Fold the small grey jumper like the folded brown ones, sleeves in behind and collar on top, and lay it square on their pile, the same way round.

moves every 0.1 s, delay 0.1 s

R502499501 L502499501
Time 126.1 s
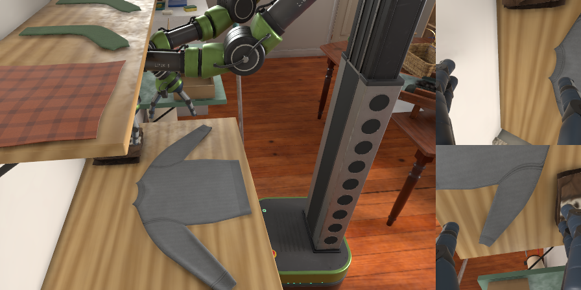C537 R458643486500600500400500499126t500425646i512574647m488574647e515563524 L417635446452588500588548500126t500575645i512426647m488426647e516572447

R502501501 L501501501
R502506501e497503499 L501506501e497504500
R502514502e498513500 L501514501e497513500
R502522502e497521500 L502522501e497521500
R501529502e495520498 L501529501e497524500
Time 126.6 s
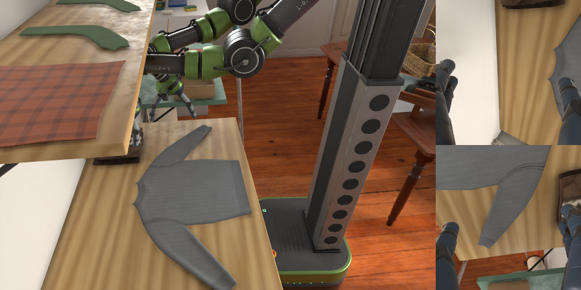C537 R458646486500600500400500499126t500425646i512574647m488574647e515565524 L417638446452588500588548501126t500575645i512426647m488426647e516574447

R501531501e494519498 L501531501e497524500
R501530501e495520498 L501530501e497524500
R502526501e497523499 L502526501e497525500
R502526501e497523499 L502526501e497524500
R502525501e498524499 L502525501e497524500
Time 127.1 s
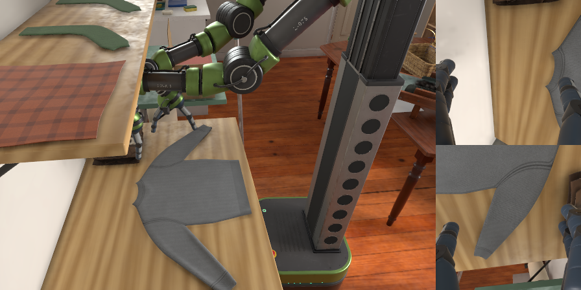C537 R458659486500600500400500499126t500425646i512574647m488574647e514575524 L417651446452588500588548501126t500575645i512426647m488426647e515585447

R502526501e497524499 L502526501e497524500
R502526501e497524499 L501526500e497525500
R502526501e497524499 L501526500e497525500
R502525501e498525500 L501525500e497525500
R502520501e500528501 L501520501e498525500
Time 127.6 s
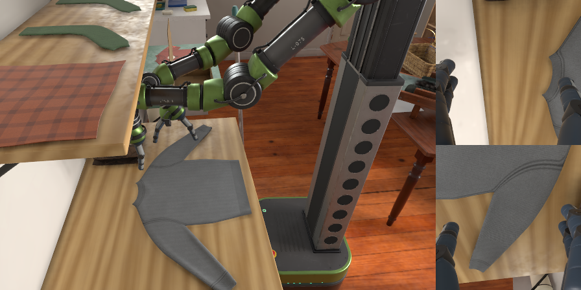C537 R458671486500600500400500499126t500425646i512574647m488574647e514587524 L417663446452588500588548501126t500575645i512426647m488426647e515597447

R502513502e501522501 L501513501e498518500
R502505502e500511501 L502505501
hold
hold
hold
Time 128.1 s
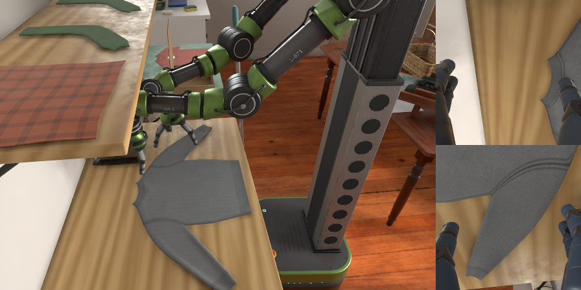C537 R458675486500600500400500499126t500425646i512574647m488574647e515596524 L417667446452588500588548501126t500575645i512426647m488426647e516605447

hold
hold
hold
R501499502 L501499501 B500501500
R501499503 B500502501
hold
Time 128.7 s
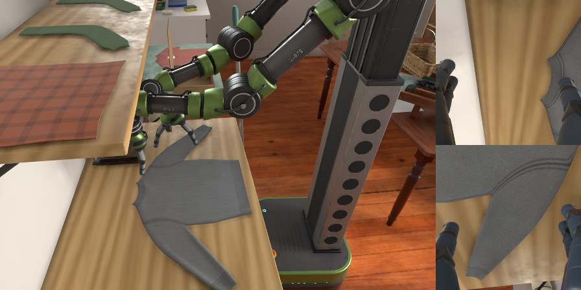C537 R458675486500600500400500499126t500425646i512574647m488574647e515596524 L417667446452588500588548501126t500575645i512426647m488426647e516605447

hold
hold
hold
hold
B500504501
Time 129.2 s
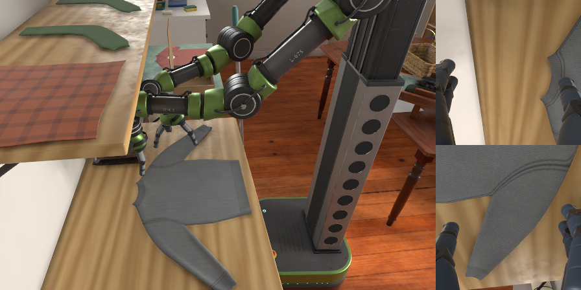C537 R458675485500600500400500499126t500425646i512574647m488574647e514596524 L418667445452588500588548501126t500575645i512426647m488426647e516605446

B499513504
B499527508
B498540511
B498550514
B497556516
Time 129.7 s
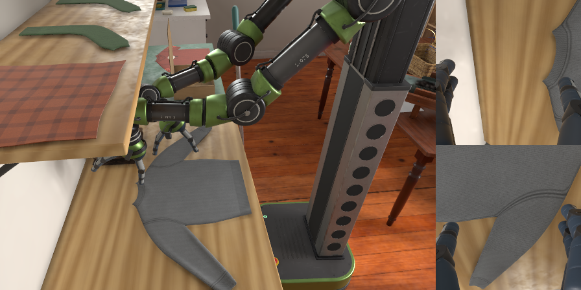C537 R459675471500600500400500497126t500425646i512574647m488574647e515596513 L420667430452588498588548502126t500575645i512426647m488426647e517605435

B497559517
B497557517
B497551515
B498543513
B498532509
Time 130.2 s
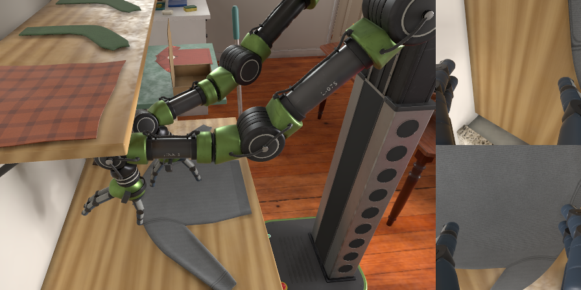C537 R463675433500600501400500491126t500425646i512574647m488574647e516596480 L426667390452588496587548508126t500575645i512426647m488426647e523605402

B499519506
hold
hold
hold
hold
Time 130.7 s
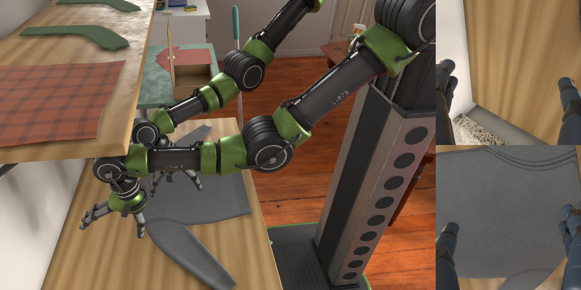C537 R464675426500600500401500490126t500425646i512574647m488574647e517596469 L428667382452588495587548509126t500575645i512426647m488426647e526605392

hold
hold
hold
hold
hold
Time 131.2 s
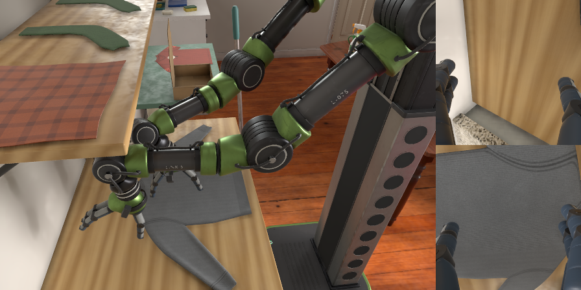C537 R465675425500600500401500490126t500425646i512574647m488574647e517596469 L428667381452588495587548509126t500575645i512426647m488426647e526605392

R496498504499501503500t500503500i500497500m500497500 L506498500502497500500t500497500i500504500m500504500
R491497506499503507500t500512500i500489500m500489500 L512498497504493500500t500488500i500512500m500512500
R487497508499505509500i500488500m500488500 L517498495505490500500t500488500i500512500m500512500
R486497509498506510500t500511499i500489499m500489499 L518498495505489500500t500489500i500511500m500511500
R487497511498506509500t500510499i500490499m500490499 L518498495506489501500t500489500i500511500m500511500
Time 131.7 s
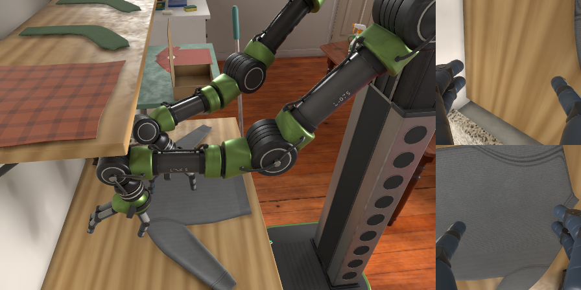C537 R461675427493600499400493493110t500436646i512563647m488563647e519599471 L432667381453588495586547518110t500564646i512438647m488438647e528607391

R487497513498507508500t500511500i500489500m500489500 L519498494506488500500t500489500i500511500m500511500
R488496516498509507500t500512500i500488500m500488500 L519498494507488500500t500489500i500511500m500511500
R489496518497511507500t500513500i500487500m500487500 L519498494507487500500t500489500i500511500m500511500
R490496520497512507500t500512500i500488500m500488500 L520499494507487500500t500489500i500511500m500511500
R490496523496514506500t500512500i500488500m500488500 L521498494507486500500t500489500i500511500m500511500
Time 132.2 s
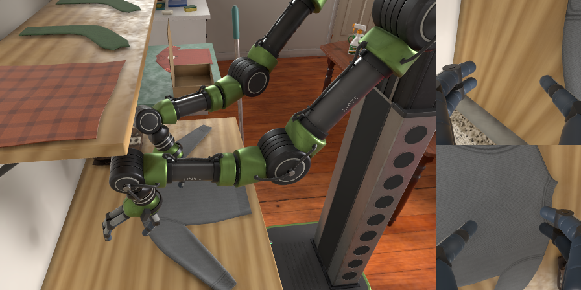C537 R455674433482598498402482506076t500453645i512546646m488546646e523605477 L439666378453588495581545538079t500549646i512453647m488453647e536612389

R490495525496515505500t500512500i500488500m500488500 L521498494508486499500t500489500i500512500m500512500
R490495527495517505500t500512500i500488500m500488500 L522498494508485499500t500489500i500512500m500512500
R491496528495517504500t500503500i500498500m500498500 L521499494508485499500t500489500i500511500m500511500
R493497530495518503500t500513497i500490498m500490498 L522499494508484499500t500491498i500506499m500506499
R496498531495518502500t500502500i500499500m500499500 L522499493508484498500t500497500i500503500m500503500
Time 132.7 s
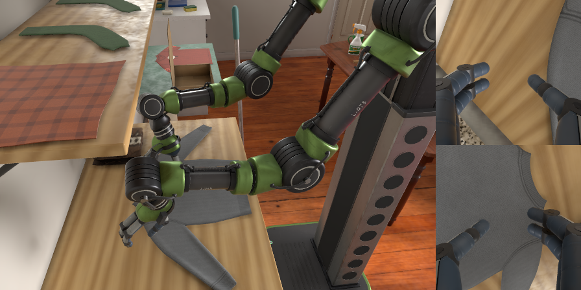C537 R450672443474597497408476530049t500467646i512533647m488533647e527611485 L448666375455589495571538559046t500533646i512469647m488469647e544617388

R498498531495518501500t500513497i500490498m500490498 L523499493508483498500t500492498i500507499m500507499
R501499533495518500500t500499501i500499501m500499501 L523499493508483498500t500484496i500513497m500513497
R503499533495519499500t500506499i500495499m500495499 L523499494508483498500t500496499i500503499m500503499
R505500535495519499500t500495502i500502501m500502501 L523499493508483498500t500505502i500497501m500497501
R507500536495520499500 L523499493508482498500t500510503i500493502m500493502
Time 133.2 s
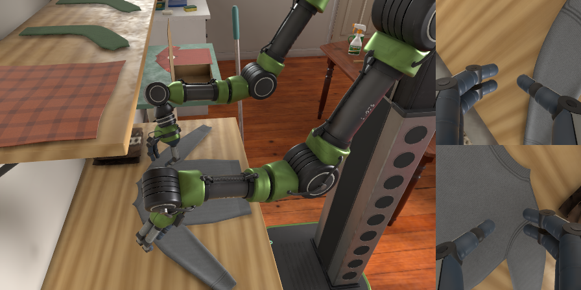C537 R450671457473596497420479556034t500475644i512526646m488526646e533617494 L457666372459591495555528579025t500521643i512478645m488478645e552621387

R509500537494520499500 L523499493508482498500
R510499538494520498500 L523499494508482498500
R511499538495520498500 L523499494508482498500
R512499538495520498500 L522500494508481497500
R513500537495521498500 L522500493508481497500
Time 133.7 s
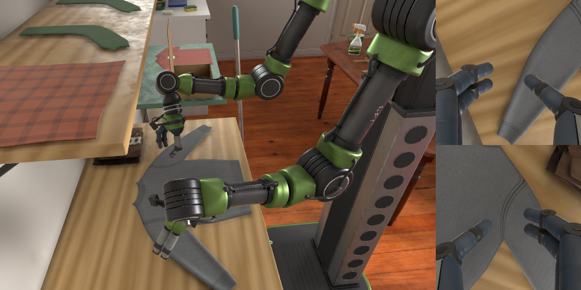C537 R453671473474597497439486578040t500471646i512528646m488528646e541622502 L467666369463593496532517593040t500529646i512472647m488472647e560624387

R513500536495521498500 L522501493507481496500
R513500535495520498500 L522500493507481496500
R513500535496520498500 L521501494507481496500
R513500535496520497500 L521501494506481496500
R514501534496520497500 L521502494506481495500
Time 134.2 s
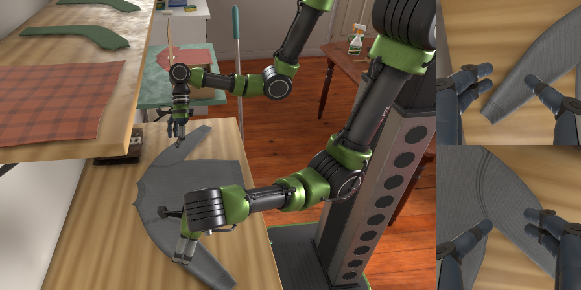C537 R458672488477597497465494594040t500471646i512528646m488528646e551625508 L476666366470595497505505600040t500529646i512472647m488472647e568626388

R515501534496520497500 L520502494506481494500
R516502533497520496500 L520502494506482494500
R516502533497520496500 L519502494505482494500
R516503532497520495500 L519502494504482494500
R517504532497519495500 L518503495504482494500
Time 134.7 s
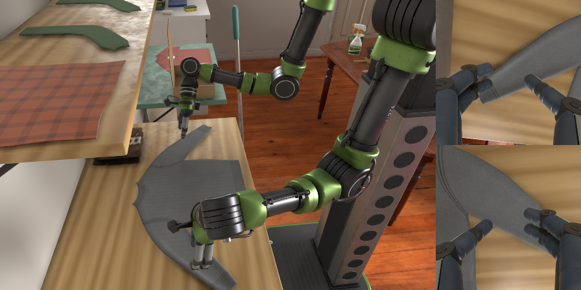C537 R465672502481598498494501600040t500471646i512528646m488528646e559627511 L485668363479598498477497597040t500529646i512472647m488472647e574628390

R518504532498519495500 L518503495503482494500
R518504531498519495500 L517503495503483494500
R519504531499519495500 L517503496503483494500
R519504530499519494500 L516502495503484494500
R519504529499519494500 L516503496502484493500
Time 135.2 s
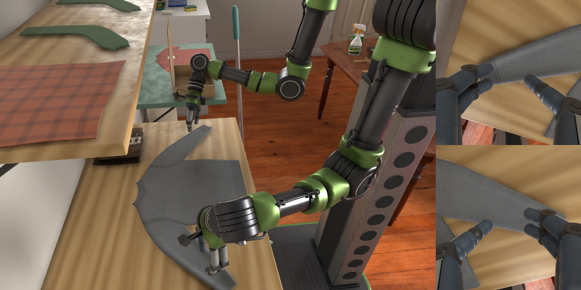C537 R472674516489599499523504597040t500471646i512528646m488528646e565628512 L492669361488599499453495588040t500529646i512472647m488472647e578628392

R519505529499518494500 L515503496502485494500
R519505528500518494500 L514503496501485494500
R520505528501518494500 L513502496501485494500
R519504525501517495500 L512502497501487494500
R514503518501511497500 L509501498500491496500
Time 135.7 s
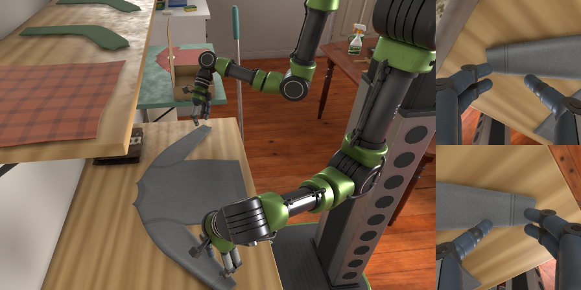C537 R480677528498600500548501588040t500471646i512528646m488528646e570629512 L498670359498600500434499575040t500529646i512472647m488472647e581629393

hold
R503500502500502499500
hold
hold
hold
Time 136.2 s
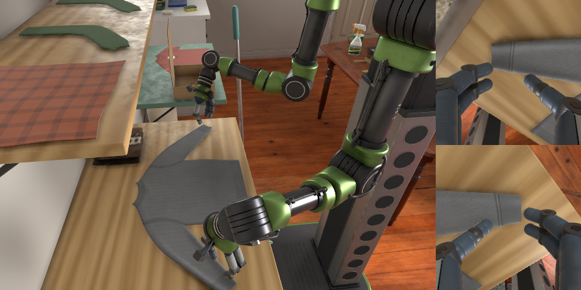C537 R483677531500600500555500583040t500471646i512528646m488528646e572629511 L500671359501600500430501571040t500529646i512472647m488472647e582629394

hold
L501500500
hold
R501499500
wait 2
R501503499
R500507498
R500512497500499500500
R499515496
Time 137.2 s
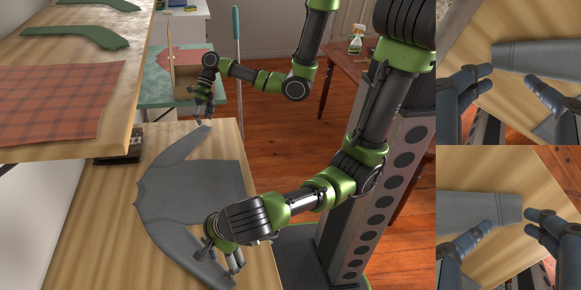C537 R483679531500600500555500583040t500471646i512528646m488528646e572629511 L500671359500600500430501571040t500529646i512472647m488472647e582629394

R499517496
R499517495
R499515496
R500512497
R500507498
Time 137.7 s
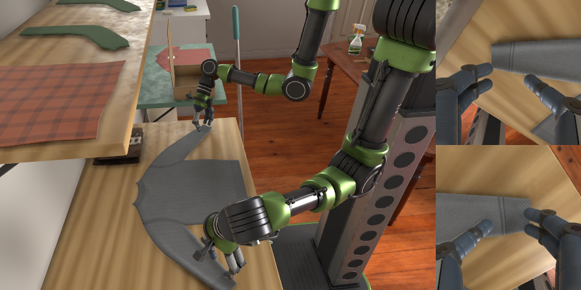C537 R482686529500600500554500584040t500471646i512528646m488528646e572629511 L499671359500600500430501571040t500529646i512472647m488472647e582629394

R501503499
hold
hold
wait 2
R501501500
R501502500
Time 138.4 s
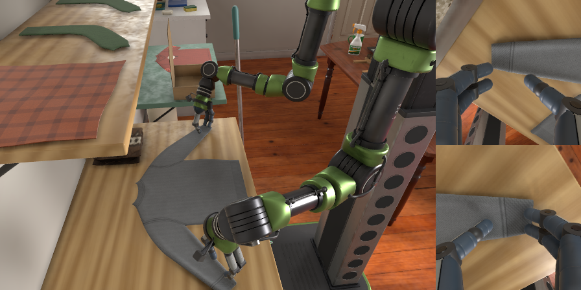C537 R482687528500600500554500584040t500471646i512528646m488528646e572629511 L500671359500600500430501571040t500529646i512472647m488472647e582629394

R501503500
R500503500
R500503500
hold
R501503500
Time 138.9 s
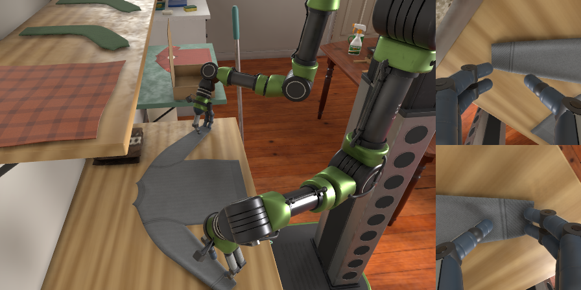C537 R482688528500600500554500584040t500471646i512528646m488528646e572629511 L500671359500600500430501571040t500529646i512472647m488472647e582629394

hold
hold
R501502501
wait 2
R501502500t500505500i500496501m500496501
R500502499i500496500m500496500
R499502497t500505500i500495500m500495500
R499502497t500505500i500495500m500495500
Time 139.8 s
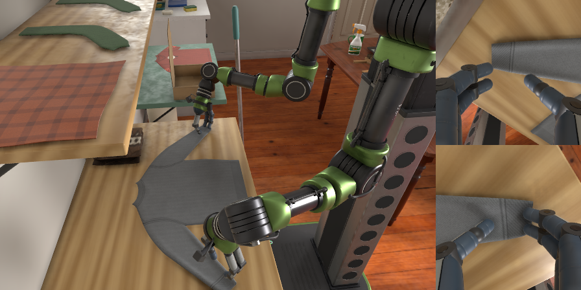C537 R482688528500600500554500584035t500474646i512526647m488526647e571629511 L500671358500600500430501571040t500529646i512472647m488472647e582629394

R499502496t500505500i500495500m500495500
R499502496t500505500i500495500m500496500
R499502496t500505500i500495500m500495500
R499502497t500505500i500496500m500496500
R499502497t500505500i500496500m500496500
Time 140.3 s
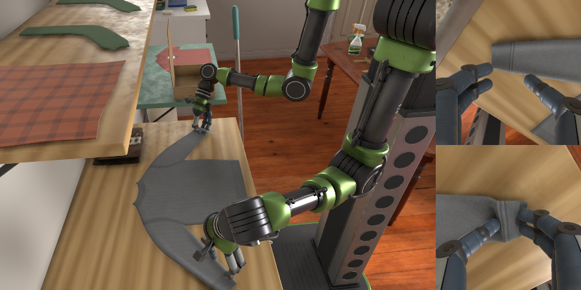C537 R481688527500600500554500584022t500481645i512520646m488520646e571629511 L500671359500600500430501571040t500529646i512472647m488472647e582629394

R499502497t500505500i500496500m500496500
R499502497t500505500i500496500m500496500
R499502497t500505500i500496500m500496500
R499502497t500505500i500496500m500496500
Rt500505500i500496500m500496500
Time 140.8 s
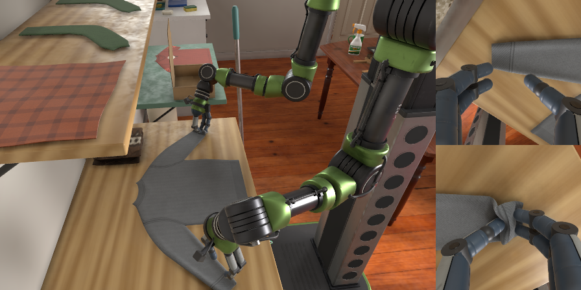C537 R480688525500600500554500584010t500487645i512514646m488515646e571629511 L500671359500600500430501571040t500529646i512472647m488472647e582629394

R501503500t500504500i500496500m500496500
Rt500504500i500496500m500496500
Rt500504500i500496500m500496500
R501502500t500504500i500496500
Rt500499500i500496500m500496500
Rt500499500i500495500m500495500
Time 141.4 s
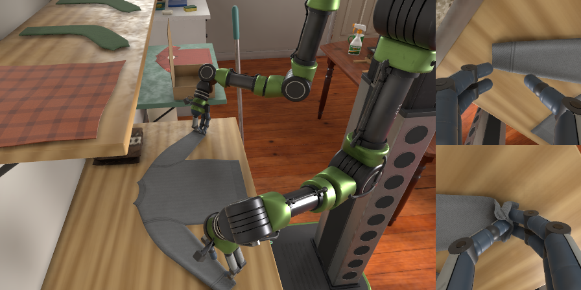C537 R479688525500600500554500584000t500493646i512509647m488509646e570629511 L500671358500600500430500571040t500529646i512472647m488472647e582629394

Ri500495500
Ri500495500m500495500
R501503500i500494500m500494500
Ri500494500
Rt500503499i500498499m500498499
Rt500515494i500489495m500490495
Rt500526485i500481489m500481489
Rt500532479i500475485m500475485
hold
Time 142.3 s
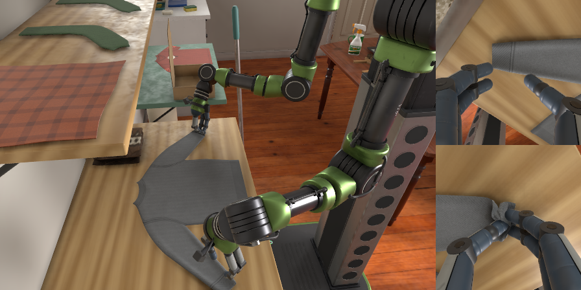C537 R479688525500600500554500584000t500492646i512504647m488504647e570629511 L500671358500600500430501571040t500529646i512472647m488472647e582629394

Rm500476486
hold
R502501500
R501497499499499501500
R501491499498498503500
R500486498497497504500
R500483497496496505500
R500483495496495505500
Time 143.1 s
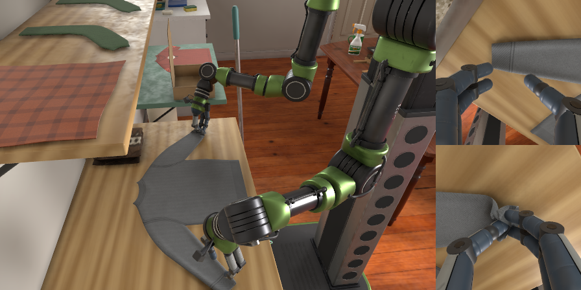C537 R479686524497600498553503585000t500492645i512504647m488504646e571629511 L499671359500600500430501571040t500529646i512472647m488472647e582629394

R500483494497495506500
R501483493497494506500
R502482492498494507500
R502482491498493507500
R502481490499493507500
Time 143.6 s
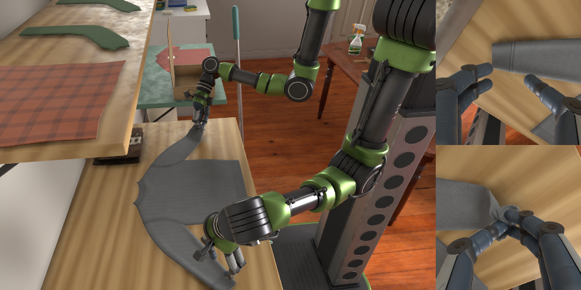C537 R479679522489599493545511588000t500492645i512504647m488504646e574629510 L500671359500600500430501571040t500529646i512472647m488472647e582629394

R503481488500492508500
R504481486500491509500
R505481484501490510500
R507481482501489510500
R508481480502488510500
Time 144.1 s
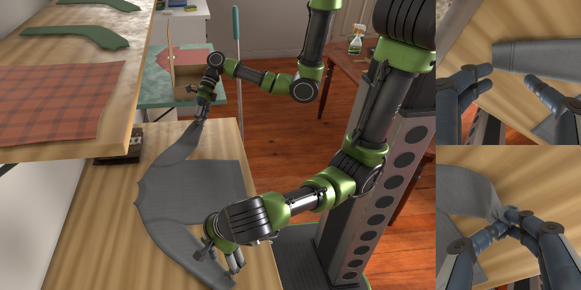C537 R479671516478597491533516593000t500492645i512504647m488504646e578629508 L500671359500600500430501571040t500529646i512472647m488472647e582629394

R509482477503488510500
R508484476503487510500
R509486475504486510500
R509488474505485510500
R510489472506485510500
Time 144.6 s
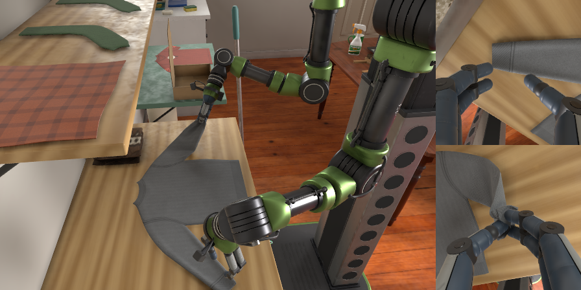C537 R482664507466593490513515598000t500492645i512504647m488504646e586629506 L500671359500600500430501571040t500529646i512472647m488472647e582629394

R510490470508485510500
R510491469509484510500
R510492468511484509500
R510494468512483508500
R510496468513484506500
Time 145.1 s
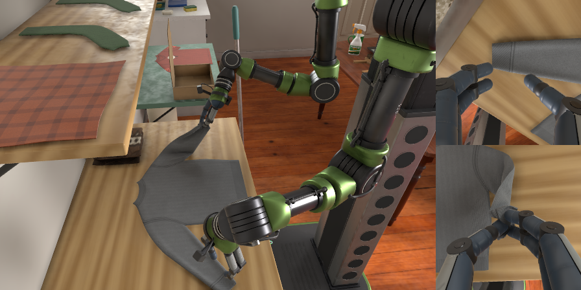C537 R486660494454589492488503599000t500492645i512504647m488504646e593628507 L500671359500600500430501571040t500529646i512472647m488472647e582629394

R509499469513484505500
R509502469513485503500
R509504469514485503500
R509506470514485502500
R509508471514485501500
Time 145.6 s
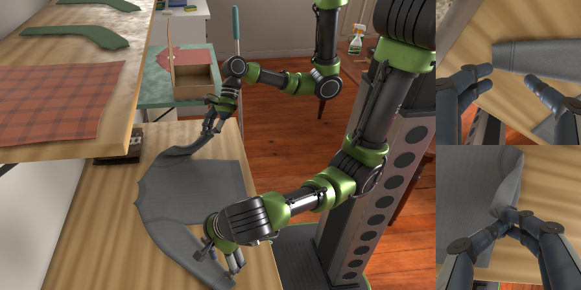C537 R489659480449586499467482592000t500492645i512504647m488504646e595628511 L500671359500600500430501571040t500529646i512472647m488472647e582629394

R509509473514486500500
R508510474514487500500
R508511475513488500500
R507512476512489499500t500530481
R507514478511489499500
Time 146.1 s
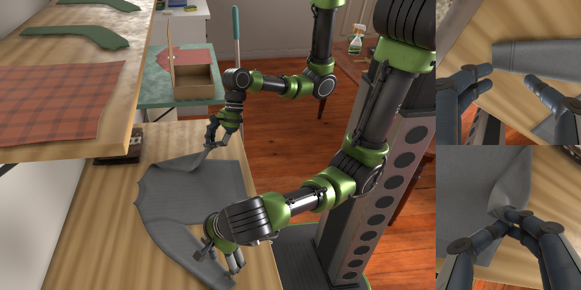C537 R493664468448585507449463578000t500492645i512504647m488504646e589628514 L499671359500600500430501571040t500529646i512472647m488472647e582629394

R506515479511490498500
R506516480510490498500
R506516481509491497500
R506516484508491497500
R505516486507492497500
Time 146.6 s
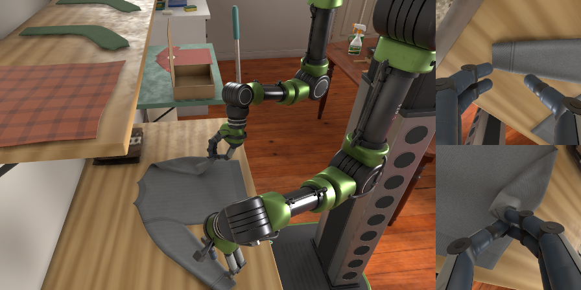C537 R495670459448585513438453562000t500493645i512504647m488504646e583629512 L500671358500600500430501571040t500529646i512472647m488472647e582629394

R504515488507493497500
R503514490506494496500
R503513491505495496500
R503513492505495496500
R503513492504495496500
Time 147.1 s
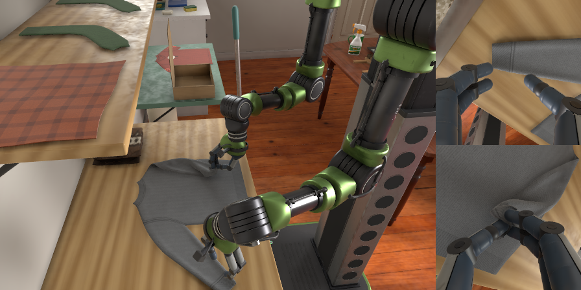C537 R496677454451586516430450551000t500493645i512504647m488504646e578629508 L500671358500600500430501571040t500529646i512472647m488472647e582629394

R503513493504496496500
R502512494503496496500
R502511496503497496500
R501511497503497496500
R501510498502497497500
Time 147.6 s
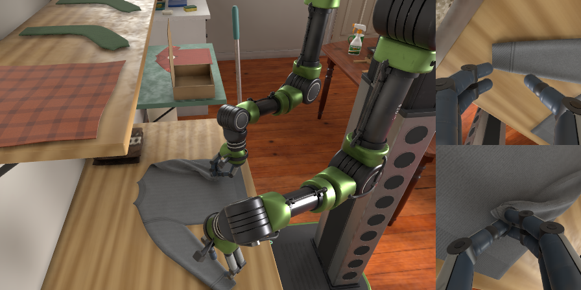C537 R497682451455587519424452543000t500493645i512504647m488504646e574629505 L500671358500600500430501571040t500529646i512472647m488472647e582629394

R501507499501498498500
hold
hold
hold
R502499499
R503499498499500499500
